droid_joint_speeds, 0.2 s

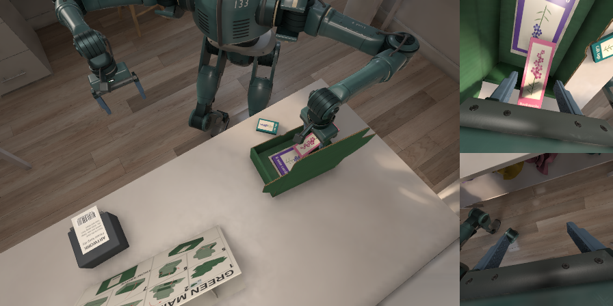R joints 96 57 -82 109 -84 91 6, 451 -228 147, 12 13 -98, 73 -69 0, 108. L joints 97 75 -92 113 -88 105 -5, 367 383 95, -14 14 -98, -68 -74 0, 68. Torso joints 274. Base. Camera 825 259 836, -39 -15 -91, -30 95 -2

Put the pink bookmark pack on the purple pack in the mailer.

[0.00, 0.00, 0.00, 0.00, 0.00, 0.00, 0.00, 0.02, -0.18, 0.05, -0.09, 0.06, -0.17, -0.19, 0.06, 0.39, 0.000, 0.000, 0.000, 0.00]
